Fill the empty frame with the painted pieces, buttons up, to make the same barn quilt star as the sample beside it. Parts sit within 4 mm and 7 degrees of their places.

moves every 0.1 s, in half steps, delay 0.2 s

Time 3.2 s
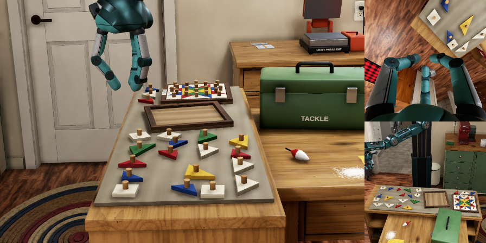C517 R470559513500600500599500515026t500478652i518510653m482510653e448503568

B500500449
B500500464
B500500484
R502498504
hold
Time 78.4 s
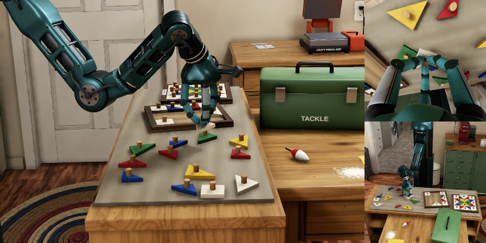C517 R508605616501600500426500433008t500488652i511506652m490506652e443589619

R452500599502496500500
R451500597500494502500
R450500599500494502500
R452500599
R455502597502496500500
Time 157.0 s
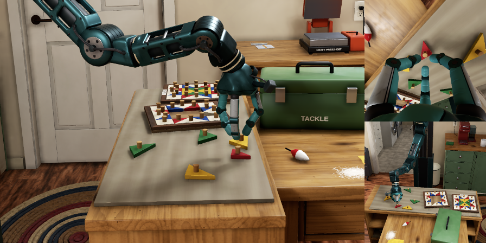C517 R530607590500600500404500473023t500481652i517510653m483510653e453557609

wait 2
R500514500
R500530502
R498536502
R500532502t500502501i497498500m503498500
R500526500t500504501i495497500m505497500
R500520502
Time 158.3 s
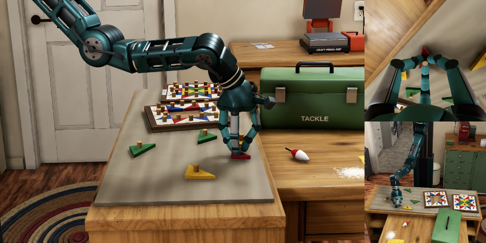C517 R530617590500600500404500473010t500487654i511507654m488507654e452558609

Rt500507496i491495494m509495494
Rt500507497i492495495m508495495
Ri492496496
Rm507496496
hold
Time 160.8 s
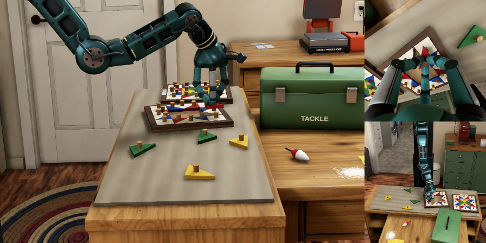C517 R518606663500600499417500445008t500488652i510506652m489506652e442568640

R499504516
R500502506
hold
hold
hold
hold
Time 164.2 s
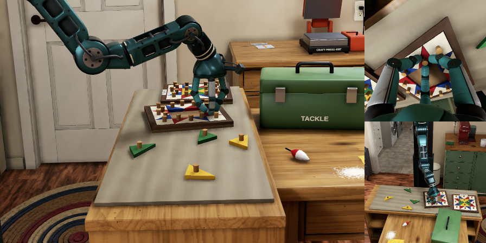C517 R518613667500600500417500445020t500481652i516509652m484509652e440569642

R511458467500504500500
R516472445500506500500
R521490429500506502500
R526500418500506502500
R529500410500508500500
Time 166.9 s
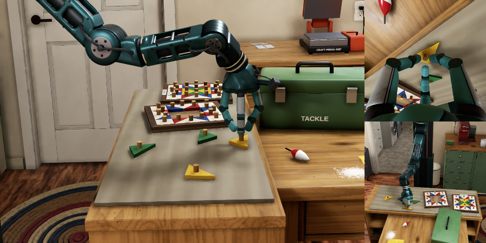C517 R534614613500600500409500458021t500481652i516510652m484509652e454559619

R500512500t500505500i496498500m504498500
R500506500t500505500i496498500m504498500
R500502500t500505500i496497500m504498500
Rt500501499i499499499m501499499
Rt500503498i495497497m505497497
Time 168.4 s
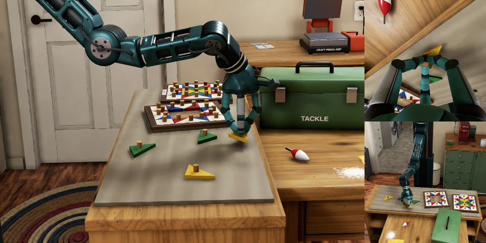C517 R534610614500600500409500458008t500489652i511506652m489506652e453559620

R466484580500490500500
R461496593500488500500
R458500601502488502500
R456500605502488502500
R456500605500490500500
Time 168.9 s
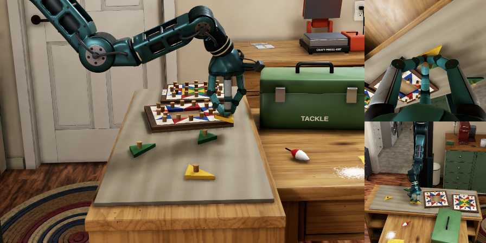C517 R525605636500600500414500450008t500489652i511506652m489506652e446566629

R456500607500490500500
R456500605500488500500
R461502593502488500500
R468504578502490502500
R475508560500492502500
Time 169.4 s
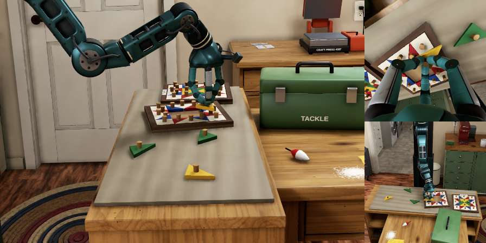C517 R513605663500600500419500441008t500489652i511506652m489506652e438570640

R481510545500494500500
R488508527502496500500
R495502516
hold
R500500502
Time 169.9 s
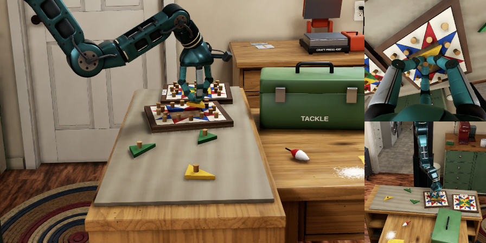C517 R509607674500600500422500437008t500489652i511506652m489506652e436571643

hold
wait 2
R500512500500498500500
R500524500500496500500
R500530500500496500500
R500526500
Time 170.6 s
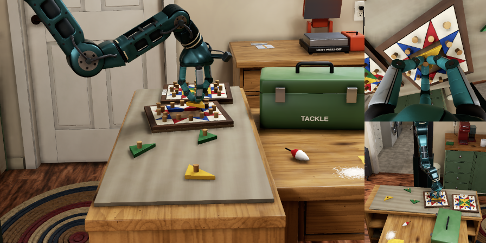C517 R509609675499600500423500436008t500489652i511506652m489506652e435571643

R500520500
R502516500
R502510500
R502506500
hold
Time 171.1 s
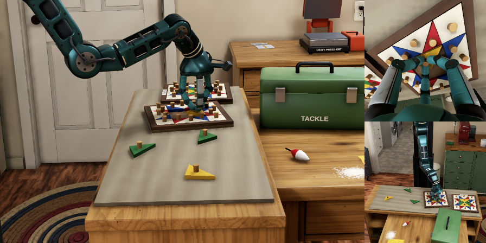C517 R509615675499600500424500435008t500489652i511506652m489506652e435572643

R500502500
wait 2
Rt500503498i497498498m503498498
Rt500501500i499500500m501500500
R500500500t500499500i501500500m499501500
Rt500498500i502501500m498501500
Rt500498500
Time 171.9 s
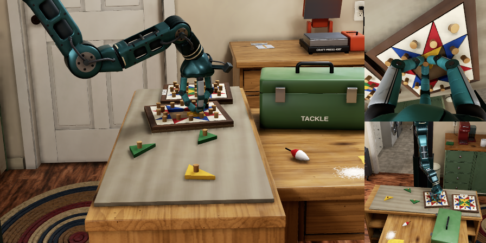C517 R509615675500600500424500435010t500488652i512507652m488507652e435572643

Rt500498500
Ri501501500
hold
Ri499500500
Rt500499500
hold
Rt500494500i503502500m497502500
R500496500
R500486500t500496500i504502500
R500472500
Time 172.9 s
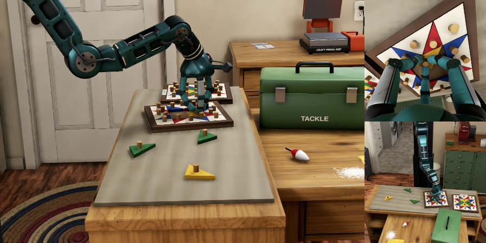C517 R509615675500600500424500435018t500482652i515508652m485509652e435572643

R501462490500502500500
R502456472500506500500
R504464450500512500500m499500500
R505482430500516500500
R507496414498518500500
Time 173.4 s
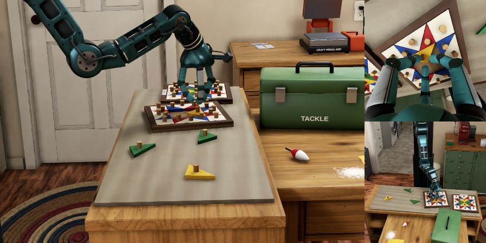C517 R510606669500600501421500439022t500481652i517510652m484509652e436571641

R505500404498518500500
R506500398500518500500
R508500396500518500500
R507502402498518502500
R505504414498518502500
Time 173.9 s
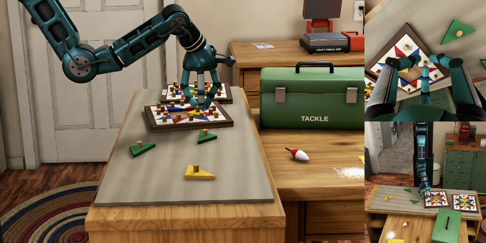C517 R511605644500600501412501453022t500481652i517510652m483510652e434573632

R505504430498516500500
R504506448498512498500
R503508464500508500500
R502506480500504500500
R501502490
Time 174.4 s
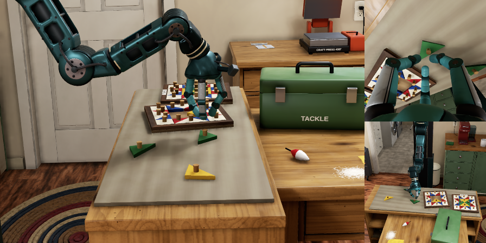C517 R512607627500600500406500465022t500481652i517510652m483510652e435573627

hold
R500500500
hold
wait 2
R500516500
R498530502
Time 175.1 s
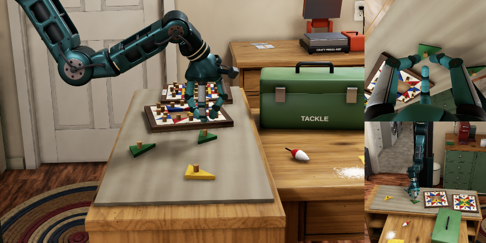C517 R512607625500600500406500465022t500481652i517510652m483510652e434573626

R498536502
R498534502t500502500i499499500m502499500
R500528500t500504500i497498500m504498500
R500520500
R500512500t500504500i497498500m504498500
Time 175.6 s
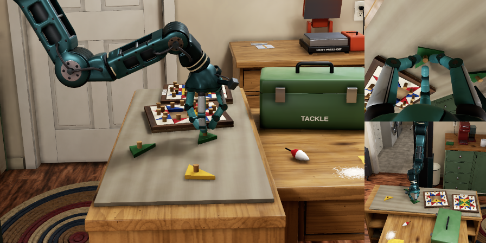C517 R512615625500600500406500465020t500482652i516509652m485509652e432574627

Rt500504500i497498500m504498500
R500502500t500504500i497498500m504498500
Rt500504500i496498500m504498500
Rt500500499i499500500m501499500
Rt500503498i495497497m505497497
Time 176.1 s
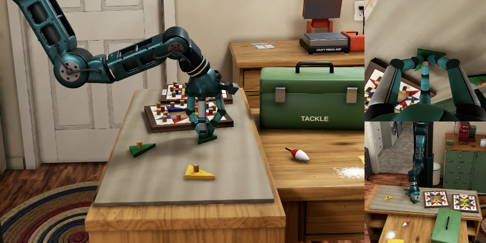C517 R512617625500600500406500465010t500487652i512507653m489506653e432574627

Rt500505497i493496495m508496495
Ri493496496
hold
Rt500505498
R500496500
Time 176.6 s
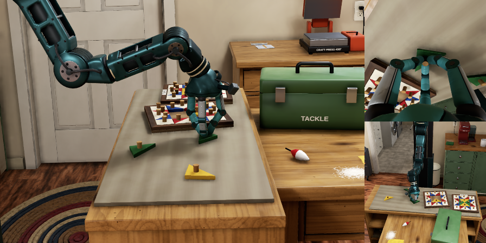C517 R512617625500600500406500465008t500488652i512507652m490506652e432574627

R500478500
R500460500500498500500
R500452506500488500500
R497456510500476500500
R497468516500460500500
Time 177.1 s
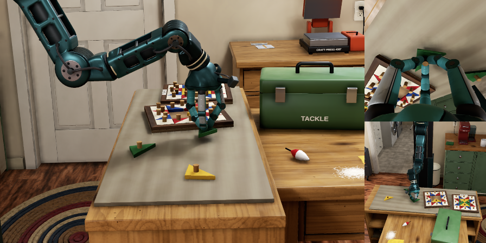C517 R512610626500600500408500462008t500488652i512507652m490506652e433573627

R496480520500448502500
R496490524500440502500
R494496526500434500500
R496500528502430500500
R500500528502430500500
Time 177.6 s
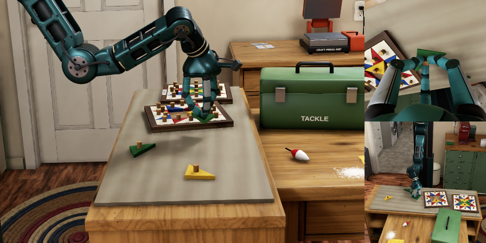C517 R511605631500600499436500423008t500488652i512507652m490506652e438571626

R506500529500430500500
R516500529500430500500
R532498531500430498500
R546498532500432496500
R556496534499432492500
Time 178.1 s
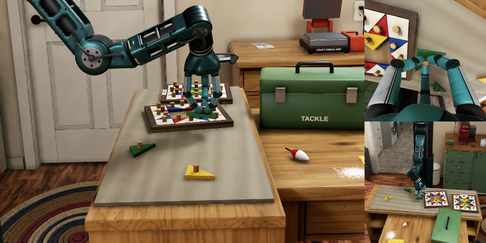C517 R514605639501600500496500400008t500488652i512507652m490506652e449564627

R562494535497432486500
R561492537497432482500
R557492538498434480500
R551492538494434477500i494495497m506496497
R543492539492434475500i494495497
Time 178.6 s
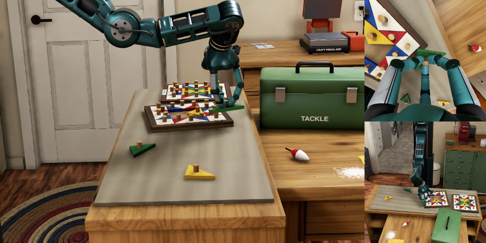C517 R530604649514599502555494417008t500488652i512507652m490506652e466547632

R535492541490436477500i494495497
R527492540490436477500i494495497
R517494539485434481500i494495497
R507496537483434485500i494495497
R501494536481434487500i494495497
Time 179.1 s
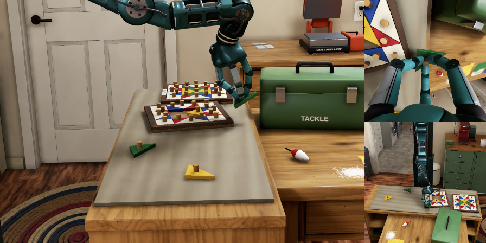C517 R539602659531595506589473464008t500488652i511507652m490506652e471537641

R495498536481434491500i494495497
R493500538479434492500i494495497
R491500535478434494500i494495496
R491500535478434494500i494495496
R489500535478434494500i494495496
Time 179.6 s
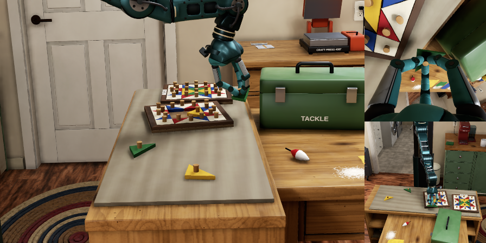C517 R538601669535593510589464527008t500488652i511507652m490506652e470535651

R485500535478434496500i494495497
R479500533478434498500i494495497
R472502528478436500500i494495497
R466506525478436504500i494495497
R456508521477434510500i494495496
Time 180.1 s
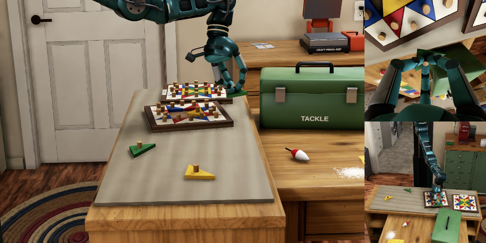C517 R534601678531594511555473579008t500488652i511507652m490506652e465540660

R449508516477434512500i494494496m506496497
R441510512479434514500i494494496m506496497
R435514507481434517500i494495497m506496497
R430514503485434517500i494495497m506496497
R428514501487436515500i494494497m506496497
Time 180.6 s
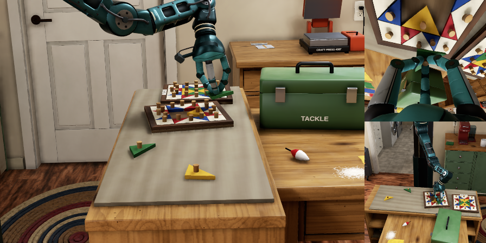C517 R519604682514599506500494600008t500488652i511507652m490506652e454551663

R434512499489442513500i494494496m506496497
R444508498491448511500i494494496m506496497
R456506499495458508500i494494496m506496497
R468504498498470506500i495494496m506496497
R480504498498482504500i495494497m506496497
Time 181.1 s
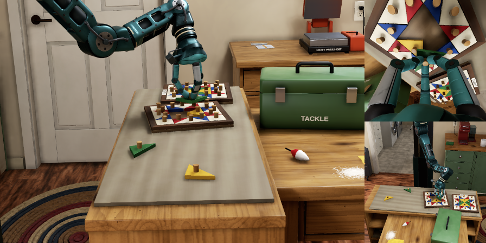C517 R503607681502600501452500588008t500488652i511506652m490506652e440564660

R490502499500490502500i494494497m506496497
R496500500i494494497m506496497
Ri494494496m505496497
Ri494494496m506496497
Ri494494496m506496497
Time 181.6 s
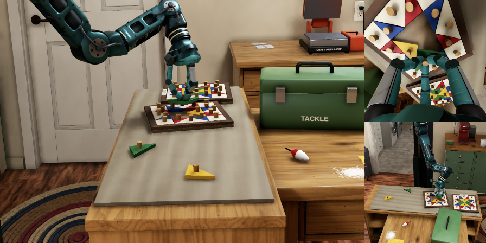C517 R500607681500600500444500583008t500488652i511506652m490506652e437566659

R500500500i495494496m506496497
Ri495494496m506496497
Ri494494496m505496497
Ri494494497m505496497
R500502500i494494497m505496497
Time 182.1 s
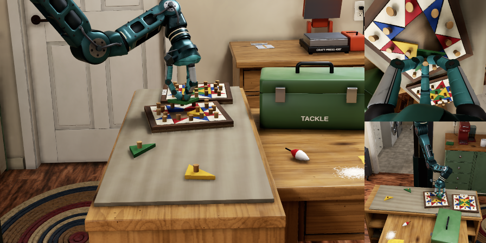C517 R500607681500600500444500583008t500488652i511507652m490506652e437566659

R500512500500502500500i494494497m505496497
R500524502500506500500i494494496m505495497
R500528502i494494496m505495497
R500526502500502500500i495494496m505495497
R498522500i495494496m505495497
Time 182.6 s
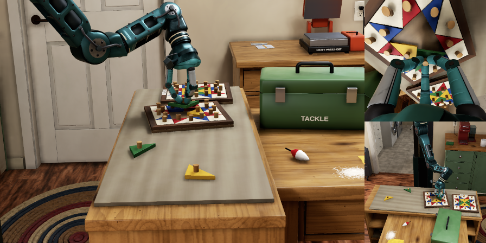C517 R500611681500600500446500584008t500488652i511506652m490506652e437566659

R500516500i495494496m505495497
R500510502i494494497m505495497
R500506502i494494497m505495497
Ri495494497m505495497
Ri494494496m505495497
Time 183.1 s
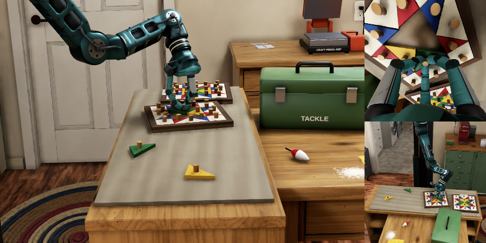C517 R500615682500600500446500584008t500488652i511507652m490506652e437566659

Ri494494496m505495497
Ri494494496m505495497
Rt500504498i496495497m504497497
Rt500501499i499498499m501499499
Rt500499500i501500500m499500500
Rt500499500i501501500m499501500
Rt500498500i502501500m498501500
Rt500499500
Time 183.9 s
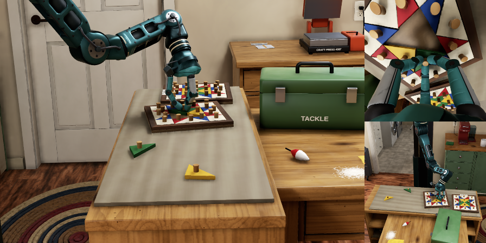C517 R500615682500600500446500584012t500486652i513507652m489507652e437566659

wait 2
R500496500t500497500i503501500m497501500
R500492500t500496500i503502500m497502500
R500480500m496502500
R502466496500502500500
R509456485500508500500t500499501
R518458469500516500500
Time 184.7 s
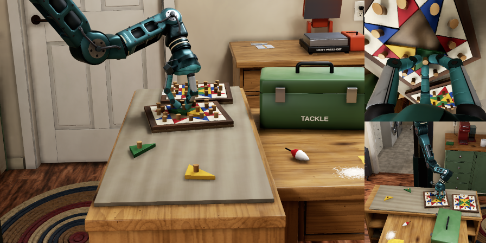C517 R500612682500600500446500584019t500482652i516509652m485509652e437566659

R528474452500524500500
R535490436500530500500
R538498423500530502500
R541500413500532500500
R537500409498532500500
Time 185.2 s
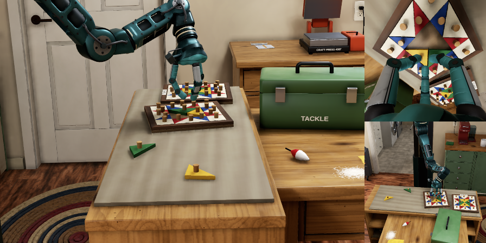C517 R506605670500600501464500593021t500481653i516509652m484509652e444563655

R531500406498532500500
R527500404500532500500
R526500402500532500500
R520500401498532500500
R516500401498532500500
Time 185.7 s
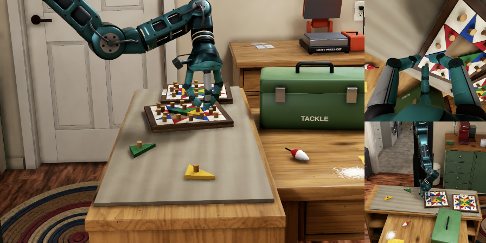C517 R515605645499600501493499600021t500481653i516509652m484509652e452560644

R510500400500532500500
R508498400500532498500
R502500398498532500500
R498500398498530500500
R494500397500530500500
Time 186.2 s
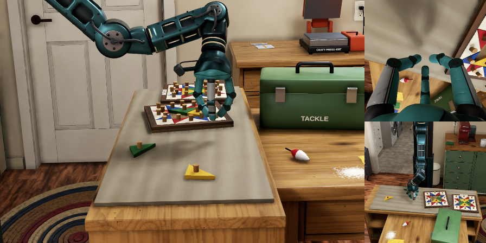C517 R518605618500600501523499597021t500481653i516509652m484509652e457556631

R488500397500532500500
R482498396498532500500
R478498398498532500500
R472500400500532500500
R469500401500532500500
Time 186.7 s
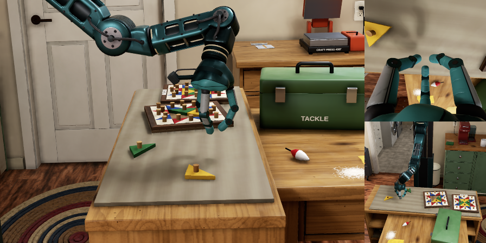C517 R515605590500600500550500587021t500481653i516509652m484509652e460552617

R469502411498530500500
R472504424498528500500
R476506444500524500500
R481506460500518500500
R488506475498510500500
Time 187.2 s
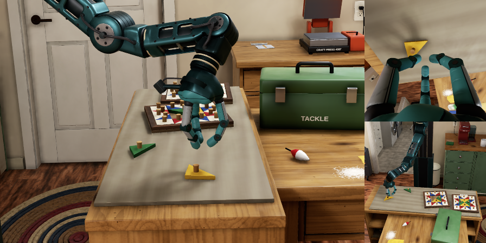C517 R507606567500600500572500569021t500481653i516509652m484509652e459548604

R493504485
hold
hold
R500500500
hold
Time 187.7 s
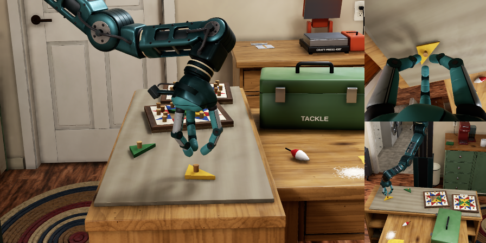C517 R505607562500600500576500565021t500481653i516509652m484509652e459547602

hold
R500516502
R500532502
R500536502
R500532500t500504500i499499501m501499501
R500526500t500506500i497498501m503498501
R500520500m504498500
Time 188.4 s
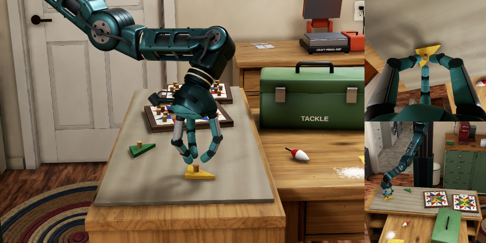C517 R505613562500600500576500565021t500481653i516509652m484509652e459547601

R500512500t500506500i495497500m505497500
R500506500t500506500i495497500m505497500
Rt500506500i495497500m505497500
Rt500502498i497498498m503498498
Rt500505496i493496495m507496495
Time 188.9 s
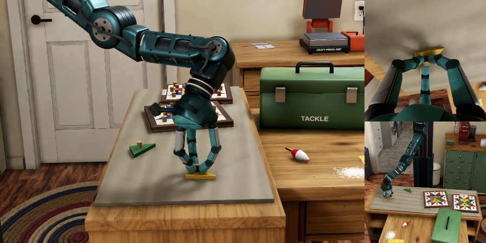C517 R505617562500600500576500565010t500489654i512507654m488507653e460546601

Rt500507495i491495494m509495494
Rm508496495
Rt500506497
hold
Rm507496496
